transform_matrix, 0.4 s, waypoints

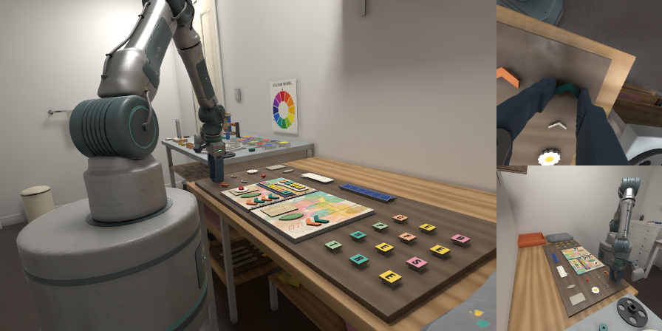R 238 487 32, -5 16 -99, -29 94 17, 40. Camera 186 -606 319, 17 96 -23, 98 -19 -7
matrix: -0.955 -0.292 -0.052 0.238 -0.296 0.942 0.160 0.487 0.002 0.168 -0.986 0.032; gripper: 0.040

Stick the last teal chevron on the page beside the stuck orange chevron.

matrix: -0.955 -0.292 -0.051 0.238 -0.297 0.941 0.161 0.484 0.001 0.169 -0.986 0.034; gripper: 0.035
